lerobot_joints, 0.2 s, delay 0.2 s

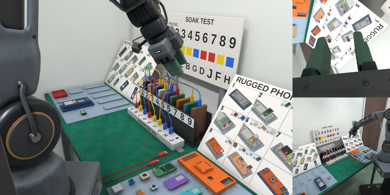R joints 34 3 118 -34 36 -77, 391 -301 1125, 18 -53 -83, 88 -28 37, 38. Torso joints 548. Base. Camera -269 -231 1307, 92 3 -39, 3 -100 0
{"j1.pos": 34.3, "j2.pos": 2.7, "j3.pos": 118.1, "j4.pos": -34.4, "j5.pos": 35.9, "j6.pos": -77.4, "grip.pos": 40, "t1.pos": 548.0, "forward.pos": 0.0, "left.pos": 0.0, "turn_left.pos": 0.0}

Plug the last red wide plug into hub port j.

{"j1.pos": 26.4, "j2.pos": 2.3, "j3.pos": 131.3, "j4.pos": -71.8, "j5.pos": 34.2, "j6.pos": -48.0, "grip.pos": 40, "t1.pos": 548.0, "forward.pos": 0.0, "left.pos": 0.0, "turn_left.pos": 0.0}
